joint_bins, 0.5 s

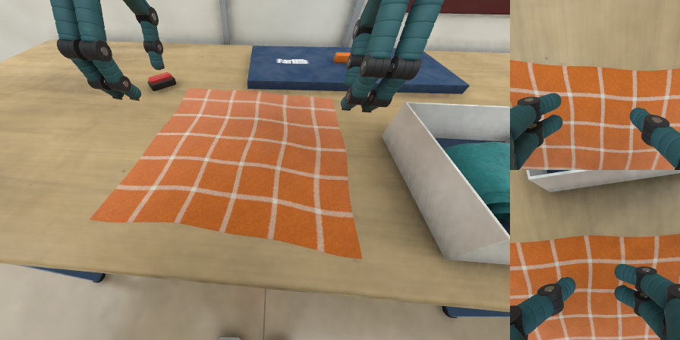R joints 85 49 -74 109 87 -86 -98, 410 -100 119, -1 0 -100, -100 8 1, 37, tips 0 -27 145, 12 27 147, -12 26 147. L joints 71 57 -59 110 -98 93 60, 428 181 118, 0 0 -100, 100 -9 0, 65, tips 0 43 145, 12 -40 147, -12 -39 146. Torso joints 483. Base. Head 5 52. Camera 183 6 231, 62 5 -78, 8 -100 0

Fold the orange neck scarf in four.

111 120 117 120 107 142 126 75 128 128 128 128 128 128 128 128 128 113 120 117 120 108 112 125 90 128 122 128 128 132 128 128 132 128 128 128 128 128 128 128
